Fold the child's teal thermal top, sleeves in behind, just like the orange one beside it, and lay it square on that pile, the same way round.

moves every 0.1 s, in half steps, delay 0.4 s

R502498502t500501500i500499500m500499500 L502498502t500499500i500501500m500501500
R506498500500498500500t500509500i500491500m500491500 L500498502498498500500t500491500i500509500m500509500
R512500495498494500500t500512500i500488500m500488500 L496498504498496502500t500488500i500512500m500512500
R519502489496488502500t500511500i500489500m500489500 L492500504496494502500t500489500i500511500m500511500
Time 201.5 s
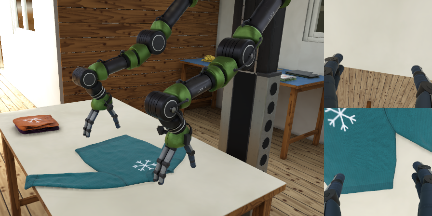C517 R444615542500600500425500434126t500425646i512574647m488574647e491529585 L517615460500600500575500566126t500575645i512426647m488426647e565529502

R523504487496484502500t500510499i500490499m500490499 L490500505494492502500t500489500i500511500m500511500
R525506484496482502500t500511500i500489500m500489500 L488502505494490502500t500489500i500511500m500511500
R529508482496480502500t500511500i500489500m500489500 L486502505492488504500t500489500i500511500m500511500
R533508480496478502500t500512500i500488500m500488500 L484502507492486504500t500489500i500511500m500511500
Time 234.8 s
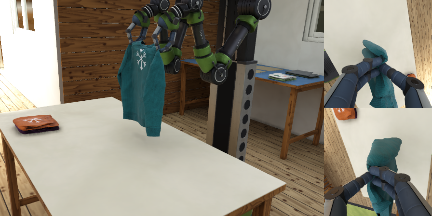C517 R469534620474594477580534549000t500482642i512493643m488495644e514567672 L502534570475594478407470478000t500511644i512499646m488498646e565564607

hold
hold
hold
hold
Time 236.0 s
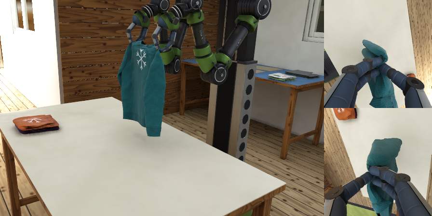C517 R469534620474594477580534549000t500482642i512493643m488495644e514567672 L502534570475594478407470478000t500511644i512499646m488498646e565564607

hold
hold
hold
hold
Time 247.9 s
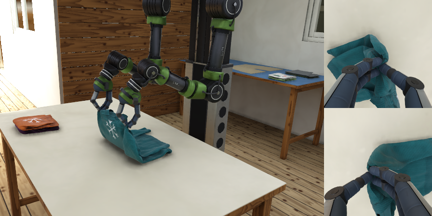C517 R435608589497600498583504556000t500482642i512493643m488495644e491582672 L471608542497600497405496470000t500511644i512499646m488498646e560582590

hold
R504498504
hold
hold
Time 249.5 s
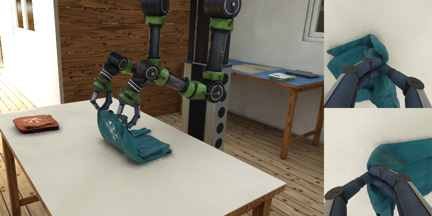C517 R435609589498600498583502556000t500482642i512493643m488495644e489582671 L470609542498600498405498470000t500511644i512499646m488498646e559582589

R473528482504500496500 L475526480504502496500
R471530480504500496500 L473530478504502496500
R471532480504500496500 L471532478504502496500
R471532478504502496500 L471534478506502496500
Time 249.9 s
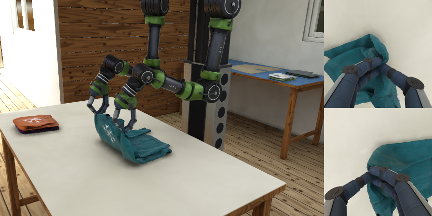C517 R431613587500600500583501556000t500482642i512493643m488495644e488582669 L467613539500600500404499471000t500511644i512499646m488498646e556581588

R469534478506502496500 L468534476506502496500
R468536476506500496500 L468536476506502496500
R467538478506500494500 L468538476506502494500
R469538478506500494500 L468538476506502494500
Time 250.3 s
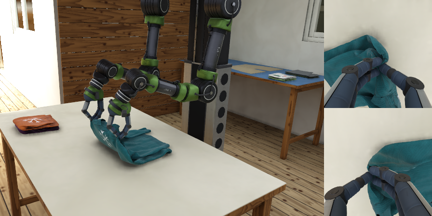C517 R426619583503600503583496556000t500482642i512493643m488495644e484581663 L462619535503600503404504473000t500511644i512499646m488498646e549580583

R468536476504500494500 L470536474504504494500
R469538478506500494500 L470538476504504496500
R469538480 L472538476506502496500
R471538480506500496500 L473538478506502496500
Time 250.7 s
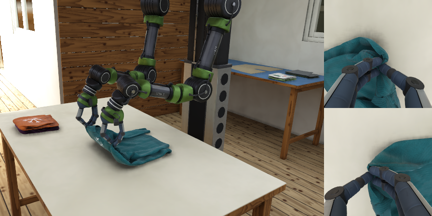C517 R421625579506600506583492555000t500482642i512493643m488495644e480580658 L457625531506600506404508474000t500511644i512499646m488498646e544578579

R473536480506500496500 L473536478506502494500
R473534480506500494500 L475534480506502496500
R475532482504500494500 L475530480506502496500
R475528482504500494500 L477528481504502496500
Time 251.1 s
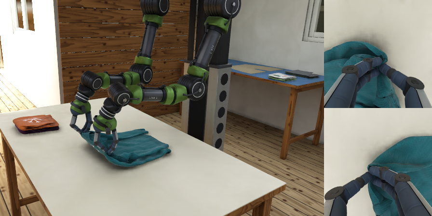C517 R415631575510599509582487555000t500482642i512493643m488495644e475577651 L451632527510599509404512476000t500511644i512499646m488498646e537575574

R477524483504500496500 L477524483504502496500
R477520483504500496500 L479522483504502496500
R479518485 L479518483504502496500
R481514487502500498500 L481514485
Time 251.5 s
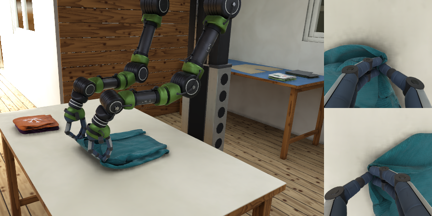C517 R410638571514598512582481555000t500482642i512493643m488495644e468573644 L446638523514598513404516478000t500511644i512499646m488498646e527570568

R483512489502500498500 L483512487502502498500
R485510491 L487510489
R487508491502500498500 L489508491502502500500
R490508493 L492504493502502500500
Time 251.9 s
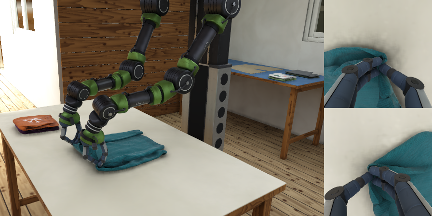C517 R406642568516598514581478554000t500482642i512493643m488495644e464570638 L442642520517597515404519480000t500511644i512499646m488498646e520564563

R492504493 L494504494
L496502496
hold
hold
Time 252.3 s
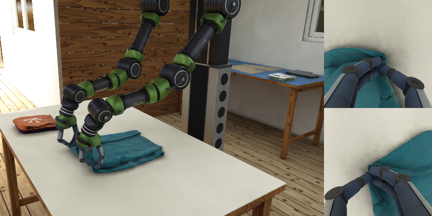C517 R404644567518597516581476554000t500482642i512493643m488495644e460567635 L440644518518597516404520481000t500511644i512499646m488498646e516560559

hold
hold
hold
hold
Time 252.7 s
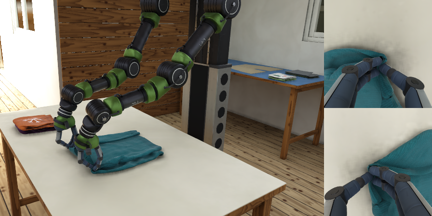C517 R403644566518597516581476554000t500482642i512493643m488495644e459566634 L439644518518597516404521481000t500511644i512499646m488498646e514558558

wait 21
R500498500t500516494i500491495m500489494 Lt500480490i500516491m500515492
R498498500498500502500t500507498i500506500m500504499 L500498500498500502500t500493496i500502497m500501497
R498498498498500504500t500492502i500528504m500522503 L498498498496500502500t500513501i500482501m500481501
R498500500496500504500t500483503i500533504m500536503 L498498498496500504500t500524502i500469501m500470501
R498498498496500504500t500480503i500535502m500533502 L498496498496500504500t500527502i500469501m500471501
R498498498496500504500t500488501i500522500m500523500 L500496500496500504500t500516501m500481500
R498496498496500504500m500510500 L498496498496500504500t500506500i500491500m500492500
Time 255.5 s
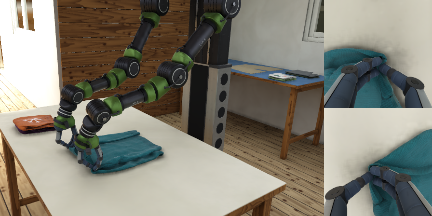C517 R403644566517597515581477554000t500483642i512500644m488501644e460566634 L439644517517597515404520481000t500511643i512495646m488494645e515559559

R498498498496500504500t500499500i500504500m500504500 L498498498496500504500i500497500
R496498498496500504500 L498498498496500504500
R496498498496500504500 L498498498496500504500
R496498498496500504500 L498498498496500504500
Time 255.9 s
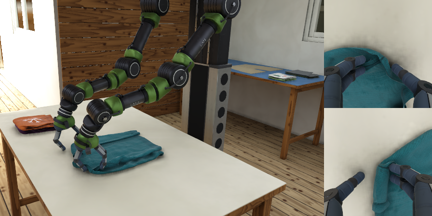C517 R402644565515598513582480554051t500465645i512533646m488533646e460567634 L438644517515598513403517481053t500536646i512466647m488466646e516560559

R496498498496500504500 L496496496496500504500
R496498498496500504500 L496496496496500504500
R496496496496500504500 L496496496496500504500
R496496496496500504500 L496496496496500504500
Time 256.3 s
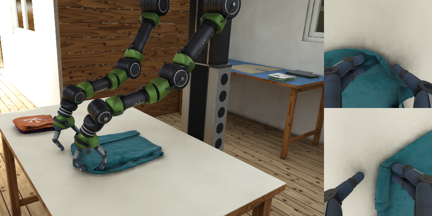C517 R401644565513599511582483555052t500464645i512534646m488534647e461567635 L438644516513599511403515480053t500536646i512465647m488466647e516560560

R496496496496500504500 L496496496494500504500
R496496496496500506500 L496496496494500504500
R494496496494500506500 L496496496494500506500
R494494496493500508500 L496494496494500506500
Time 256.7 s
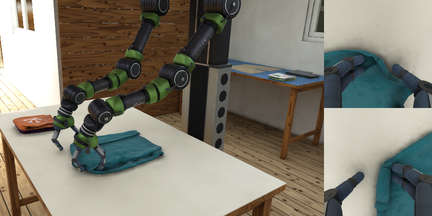C517 R400644564510599509582486555052t500464645i512534646m488534647e461568635 L437644515510599509403512480053t500536646i512465647m488466647e517561560

R492490495493500508500 L496490494493500508500
R492488495493500508500 L494486492493500508500
R490484495493500508500 L493484490493500508500
R490482495493500508500 L493480488493500508500
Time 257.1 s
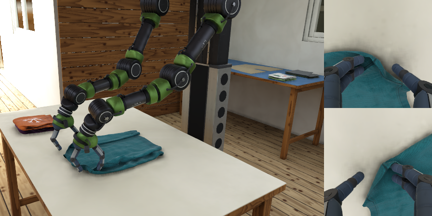C517 R399644563507600507583490555052t500464645i512534646m488534647e461568636 L435644514507600507402509480053t500536646i512465647m488466647e517561561

R490480495491500509500 L495480490491500509500
R492476495491500509500 L496478492491500509500
R494476498493502508500 L498476492491500509500
R494474500493502508500 L502474494493502508500
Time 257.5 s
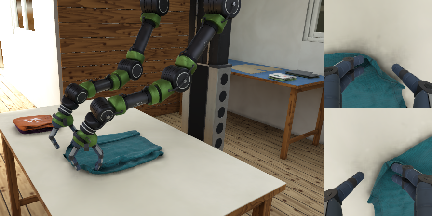C517 R397642562502600503583497556053t500464645i512534646m488534647e463569637 L434642512503600502402503480053t500536646i512465647m488466647e519563562

R496474502494504506500 L506474496494504506500
R498470506496506504500 L510472495496508504500
R501466512498510502500 L516466493498512502500
R503462518500512500500 L524462493500514500500
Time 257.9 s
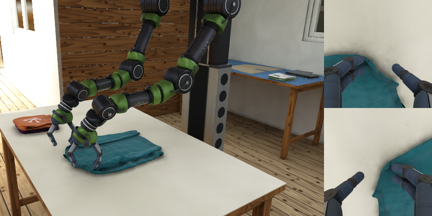C517 R395638561497600498583503555053t500464645i512534646m488534647e464570639 L433638511498600497402497480053t500536646i512465647m488466647e522565563

R505458522500512500500 L529458490500516500500
R505454524500512500500 L533454490500516500500
R506454528500512500500 L539452490500516498500
R506454532500512498500 L543452489500514498500
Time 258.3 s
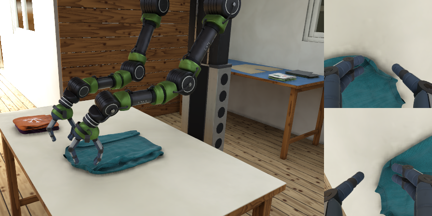C517 R395633562495600496585507552053t500464645i512534646m488534647e466572641 L434633509495600495401494485053t500536646i512465647m488466647e524567565

R506454534500512498500 L545454489500514498500
R506456534500512500500 L549456489500514500500
R506460536500512500500 L550460491500516500500
R506462536500514500500 L552462491498516498500
